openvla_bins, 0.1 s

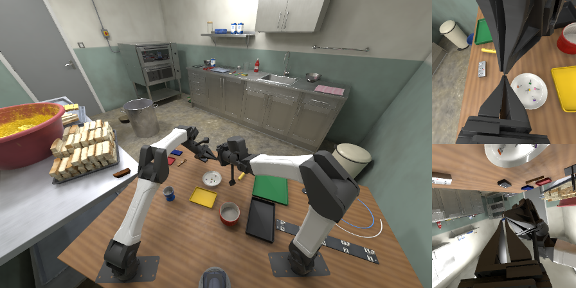R 16 78 753, -50 -15 85, -84 33 -44, 6. L -2 79 772, 78 58 26, -45 79 -40, 2. Camera 1508, 0 -79 -62

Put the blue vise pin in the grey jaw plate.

128 128 128 128 128 128 0 128 128 128 128 128 128 57
